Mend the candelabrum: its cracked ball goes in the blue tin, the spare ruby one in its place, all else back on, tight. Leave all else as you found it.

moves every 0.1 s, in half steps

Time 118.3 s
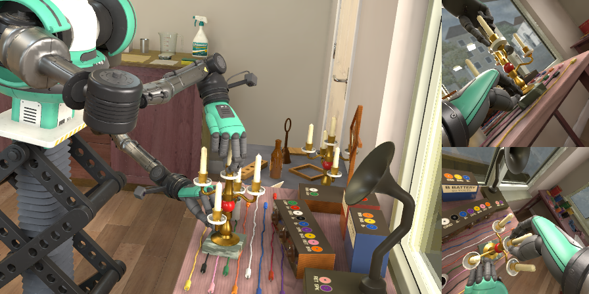C519 R508610536500600500544500410013t515533624i524560625m506561625r490543556l478542551e452564486 L502653545553564445456576547000t515456622i525449625m505450625r490458559l479459553e418620649

Lt501491496i498506497m500506497r500499500l500500499
Rt501508498i499496499m500497499 Lt501493497i498505498m500505498r500499498l500499498
R502502499500496500500t499502500i500499500m500499500e499492496 Lt500502501i500501500m500500501
R501502497500494500500t499499500i500501500m500501500e501484496 Lm500499500l500499500
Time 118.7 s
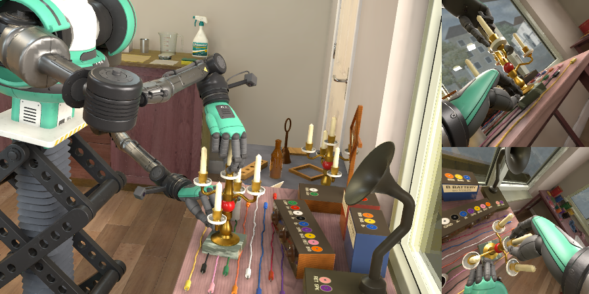C519 R508610536500600500545500411014t516531625i524560625m506561625r490543556l478542551e452563485 L502653545553564445456576547000t515456622i525449626m505450625r490458557l478458552e418620649

R499500498500494500500t499499500i500502500m500502500e500482494 Li500501500r500500501l500501501
R500500500500484500500t499499499i500503500m500503500e496476487 Lt499500500i499502499m500501499r500501502l500501502
R501498502500462500500t500499499i500503500m500504500e484462471 Lt500495498i498504498m500504498
R500500500500436500500t500497499i500503500m500504500 Lt500492496i498506497m499506497r499500500l501500500
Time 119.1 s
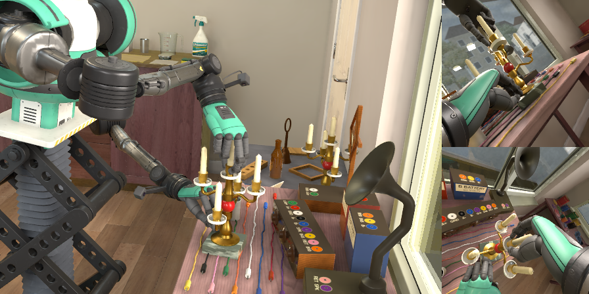C519 R508610536500600499561500421020t515530624i524564625m506564625r490543556l478542551e451558482 L502653545553565445456576547000t515456622i524450625m505450625r490458559l478459554e418620649

R497500499500410500500t500497500 Lt500494497i498505498m499505498r499499498l500499498
R497500497502394499500i500502500r500498503l500499503 Lt500503501i500501500m500500501
R499498498502386499500r500497504 Lt500503501l500500499
R499498498500386500500m500501500r500498507l501498506 Lm501500500r500500501l501501501
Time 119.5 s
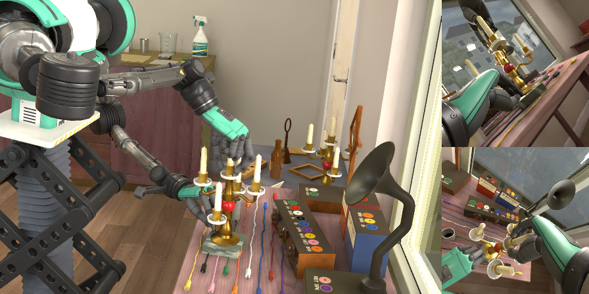C519 R507611535499600499599501483025t515527624i524566625m506566625r490541559l478541553e437555470 L502653545553564445456576547000t515456622i525449626m505450626r490458557l478459552e418620649

R500498500501386497500i500501500e430484458 Lt500498499i499503499m500502498r500501502l501501502
R500498500502390499500r500500504l500500503e451468472 Lt500493497i498505498m500505497
R502498499502400499500r500500502l500500502e474464485 Lm500504498r500499499l500499499
R504498499503412497500r500500502l500500502 Lt500502501i499500500m501500500r500499497l500499498
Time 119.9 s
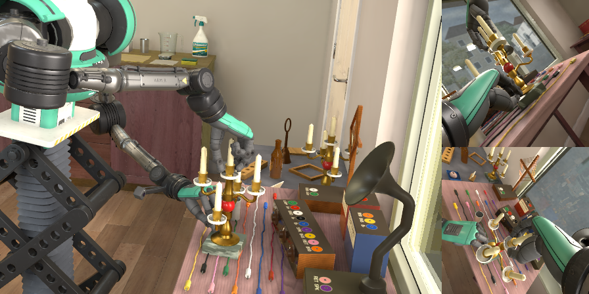C519 R507611535499600499584501554026t515527624i524567625m506567625r490540565l478540558e428549464 L502653545553565445456576547000t515456621i524450625m505451625r490458558l478459553e418620650

R504498499504416499500 Lm500499500r500499499l500500499
R502498499502414499500r500500501 Lr500501501l501501501
R502498499500410500500 Lr500501502l501501502
R502500499500402500500 Lt500499500i500503499m500502500r500501503l501500502
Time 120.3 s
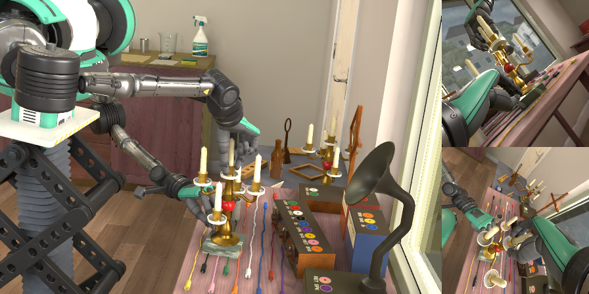C519 R508610535500600499537501593026t515527624i524567625m506567625r490540566l478539559e431551465 L502653545553564445456576547000t515456622i524449626m505449625r490458559l479460553e418620650

R503500501500392500500e566516542 Lt500494498i499505498m500504498r500500501
R501500502502388499500 Lt500495498r500499498l500499498e506500504
R501498502500386500500 Lt500502501i499501500m500501500
R501498502500386500500 Lt500503501m500500501r500500499l500500499
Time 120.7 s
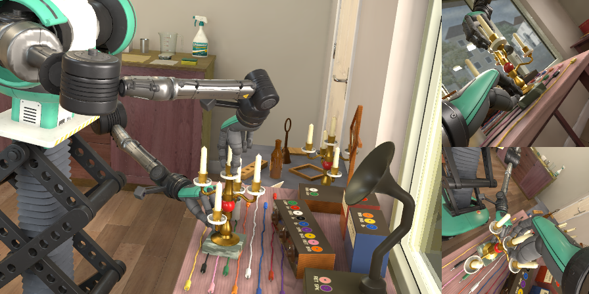C519 R508610535501600500460500592026t515527624i524567625m506567625r490540566l478539559e445554476 L502653545553564445456576547000t515456622i525449626m505450625r490458558l478459552e419620650

R501502502500388500500e574500581 Lm501500500r500501501l500501501
R501500502497404499500 Lt500500499i499503499m500502499r500501502l501501502
R500498500497424499500 Lt501495498i499505498m500504498r500500501
R499500498498456501500 Lt501492497i498506497m499505497r500499499l500499500
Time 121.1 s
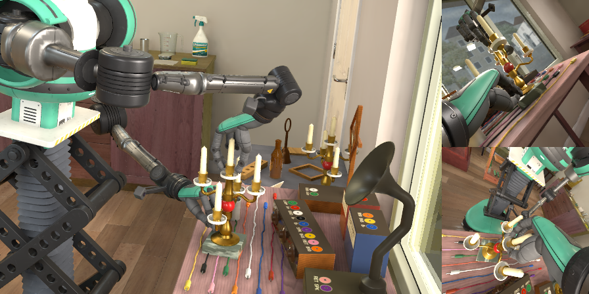C519 R508610535501600501414500551026t515527624i524567625m506567625r490540566l478539559e457554489 L502653545553565445456576547000t515456621i524450625m505450625r490458559l479460554e419620650

R499500498498484501500 Lt500499500i499502499m500501499r500499497l500499498
Lt500503501i499500500m500499500r500499498
Lt500503501i500501500r500500501l501500500
Rt500502500i499498500m500498500 Lr500501502l501501502
R500500500498502501500t500505500i499496500m500496500 L500502500r500501502
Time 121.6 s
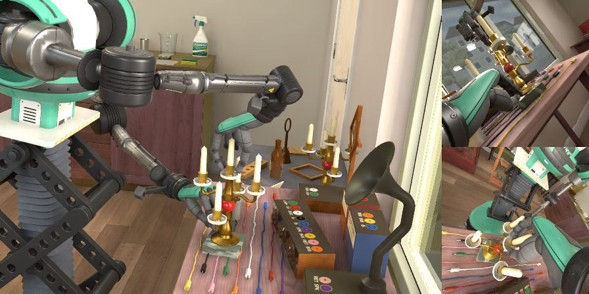C519 R508610535500600500413500549026t515527624i524567625m506567625r490540566l478539559e458554491 L502653545553564445456576547000t515456622i524449626m505449625r490458558l479459552e419620650

R500502500498504501500 L502504499t500497499i499504498m500503498
R501502502498506501500t500504500i500496500m500496500 L502506499t501492497i498506497m500506497
R502500499500510500500t500504500i500496500m500496500 Lr499499498l500499499
R502500499500530500500t500499500i500496500m500496500 Ll500499498
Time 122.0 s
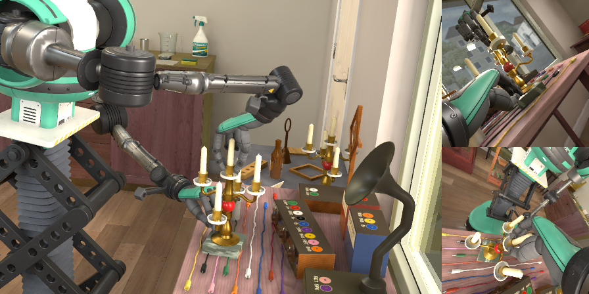C519 R508610535500600499415500552016t515531624i524562625m506562625r490540566l478539559e458554491 L502654545553564445456576547000t515454621i525450625m505450625r490458559l479460554e420620650

R500500500499556498500t500501500i500499500m499500500e472498459 Lr500499497
R499500498499584498500t500506498i499497499m500498499r500500499 Lt501494498r500499498l500499498
R501500496499604498500t501512496i499496498m500496498r500500497l501500498
R501500497502612499500t501515495i499493497m500494497e425498423 Li497506498m500506497
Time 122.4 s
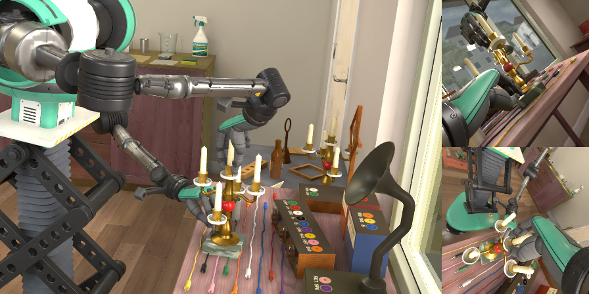C519 R508610535500600498445502584015t515532624i524562625m506562625r490540565l478539559e449555479 L502654545553564445456576547000t515453621i525450625m505450625r490457556l478458551e420620650

R499498498502614499500t502513496r500500497l501500497 Lt501497500i498507498m500506498
R499498498501614497500i499492498m500494498r500500497 Lt500500501i498503499m501503499r500501501l501501501
R500498500501612497500l500500498e430476451 Lt501498500i498504498m501503498r500501502l501501502
R500498500501602497500r500500497l500500498 Lt501496499i498505498m501504497
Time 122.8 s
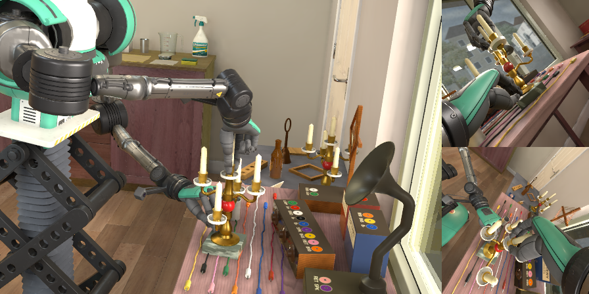C519 R508611535500600498531502595013t516534624i524562625m506561625r490540561l479540556e434552467 L502654545553564445456576547000t515454622i524449626m506450626r490458557l479459552e420620650

R501498502501592497500l500501498 Lt501495499m500505497
R499500503502586499500 Lt501494498i498507497m499506497
R499500503502584499500r500501497l500501498 L499502498t501494498r500499499l500500499
R499500503500584500500 Lt501493497i497508497m499507496r500499498
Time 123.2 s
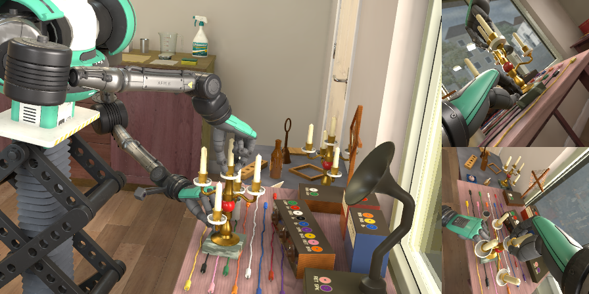C519 R507611535500600499581501559013t515533624i524561625m507561625r490540559l479541553e427548464 L502654545553564445456576547000t515453622i524449626m505450625r490458558l479459553e420620650

R501500502500590500500 Ll500499499
R501500502500600500500r500501499l500501498 Ll500499499
R501500502499608498500
R503500503497612499500e577508549
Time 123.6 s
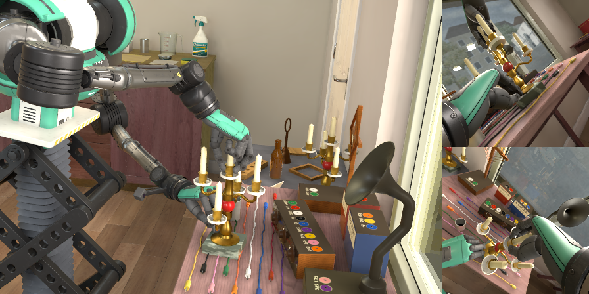C519 R507611535500600500600500494013t515533624i524561625m507561625r490542556l478542551e434550467 L502654545553564445456576547000t515453622i524449626m505450625r490457556l478458551e420620650

R503500503498614501500r499501499
R503500501498616501500
R502500499498606501500e573516571 Lr500500499
R502498499498588501500e558500563
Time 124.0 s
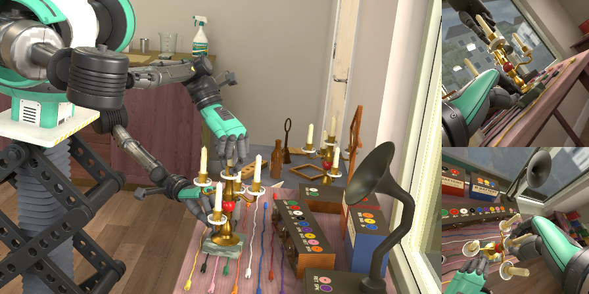C519 R508611536500600500567500426013t515533624i524561625m507561625r490542556l478542551e449553480 L502654545553564445456576547000t515453622i524449626m505450625r490457556l478458551e420620650

R502498499498560501500e539488544
R502498499499530503500
hold
R501498497499502503500
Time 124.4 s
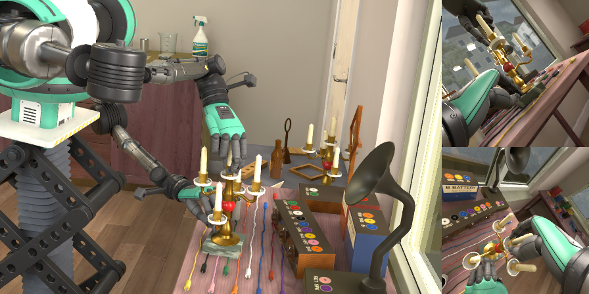C519 R508611536500600499544499410013t514533624i524560625m507561625r490542556l478542551e454551485 L502654545553564445456576547000t515452622i524449626m505450625r490457556l478458551e420620650

hold
Rt502507498i499497499m500497499
R502500499498498501500t500501500i500500501m500500501e500486500
R502500499501494502500t500499500i500501500m500501500e500480500
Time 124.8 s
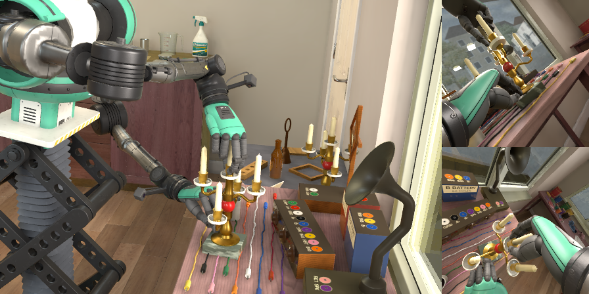C519 R508610535501600499545498411015t514531624i524561626m507561626r490542556l478542551e454551485 L502654545553564445456576547000t515453622i524449626m505450625r490457556l478458551e420620650

R500500500501492502500t500499500i500502500m500502500e499480498
R498500501499480503500t501499499i500503499m500502499e493484490
R500500500499458503500t501498500i500503500m500503500
R499498498501430502500t500497500i500504500m500504500
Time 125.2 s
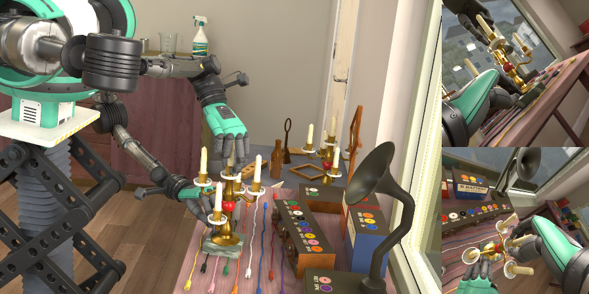C519 R508611536499600499563499422020t515529624i524564625m507564625r490542556l478542550e453547483 L502654545553564445456576547000t515452622i524449626m505450625r490457556l478458551e420620650

R497502497501406502500
R497500497500392500500t500498500r500500503l500498504
R499498498500386500500i500501500r500499503l500499503
R499498498502388499500r500498507l501498506e419494444
